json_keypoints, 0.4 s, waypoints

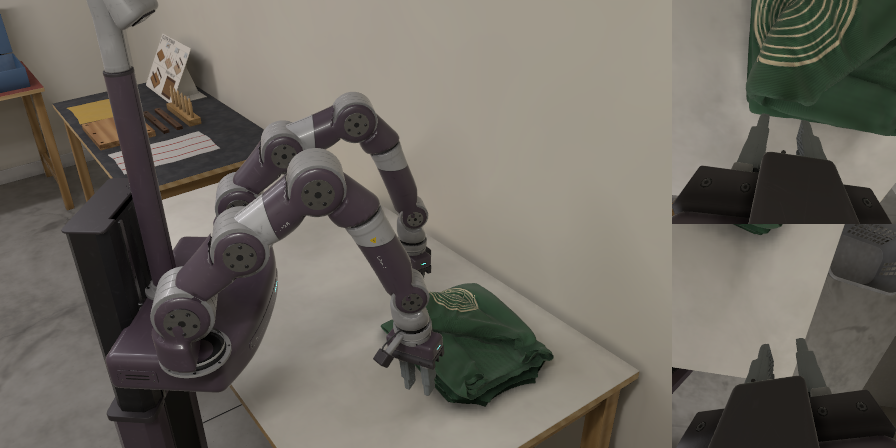R 462 -99 215, 9 2 -100, 90 -43 7, 30. L 435 278 160, -1 0 -100, 57 -82 0, 36. Base. Camera 479 -1069 1137, -14 85 -50, 99 13 -6
{"right": {"points": [451.3, -101.3, 334.6, 439.2, -88.0, 213.3, 484.6, -109.7, 216.9]}, "left": {"points": [436.4, 278.6, 280.4, 451.3, 255.4, 160.3, 419.1, 301.4, 160.5]}, "base": [0.0, 0.0, 0.000]}

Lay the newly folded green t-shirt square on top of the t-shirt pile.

{"right": {"points": [451.3, -101.4, 334.5, 439.3, -88.1, 213.2, 484.7, -109.7, 216.8]}, "left": {"points": [424.3, 269.2, 278.2, 428.3, 241.4, 158.2, 418.4, 296.8, 158.2]}, "base": [0.0, -0.1, 0.000]}
